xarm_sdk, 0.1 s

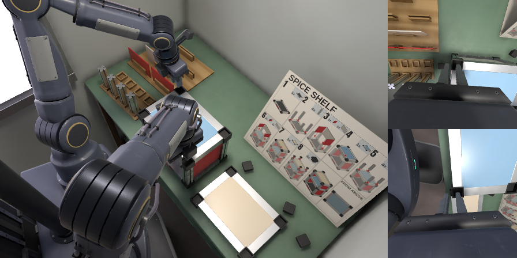R 336 20 985, 0 0 -100, 96 28 0, 16. L 427 290 988, 17 5 -98, 28 -96 0, 16. Base. Camera 211 -342 1746, 22 49 -85, 92 -40 0
right.set_servo_cartesian([335.6, 20.3, 985.3, -180.0, -0.1, 106.2])
right.set_gripper_position(126)
left.set_servo_cartesian([427.4, 290.1, 987.8, 180.0, -9.9, 16.3])
left.set_gripper_position(126)
base.move(0.0, 0.0, 0.0)

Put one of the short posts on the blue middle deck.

right.set_servo_cartesian([335.8, 19.2, 984.7, -179.9, -0.1, 106.2])
right.set_gripper_position(327)
left.set_servo_cartesian([427.0, 290.4, 988.2, 180.0, -10.0, 16.3])
left.set_gripper_position(327)
base.move(0.1, 0.2, 0.0)
